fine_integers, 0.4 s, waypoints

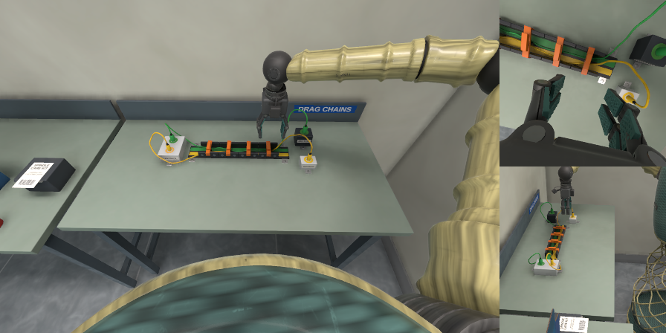R 705 -172 168, 0 0 -100, -15 -99 0, 70. Base. Head -8 50. Camera 127 -11 667, 64 -9 -76, -14 -99 0
70519,-17247,16755,31307,-2432,-20,7027,0,0,0,-1376,8664

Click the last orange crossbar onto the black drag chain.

done
